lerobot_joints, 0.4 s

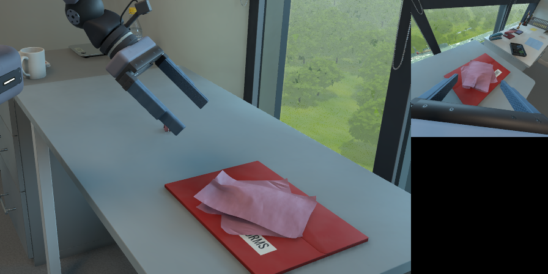R joints -55 31 134 -110 43 -18, 439 232 184, 76 -3 -64, -5 -100 -1, 128. Torso joints 840. Camera 699 -669 556, -22 88 -41, 97 26 3
{"j1.pos": -54.6, "j2.pos": 30.5, "j3.pos": 134.1, "j4.pos": -109.9, "j5.pos": 42.9, "j6.pos": -18.0, "grip.pos": 100, "t1.pos": 839.8}

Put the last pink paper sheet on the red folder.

{"j1.pos": -56.5, "j2.pos": 26.8, "j3.pos": 135.6, "j4.pos": -105.1, "j5.pos": 42.5, "j6.pos": -22.1, "grip.pos": 100, "t1.pos": 839.8}
